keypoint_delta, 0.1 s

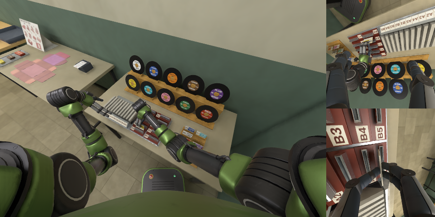R -182 796 378, -28 90 -34, -42 -43 -80, 0, tips 0 -8 145, 12 8 147, -12 8 147. L -369 563 390, 42 89 17, -58 12 81, 126, tips 0 75 145, 12 -74 147, -12 -74 147. Base. Camera 878, 0 83 56, 100 0 0

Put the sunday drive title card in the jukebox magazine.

R497501495500500498500499498t500505497i500493497m500494497 L500500500500500500500500500 B500500500
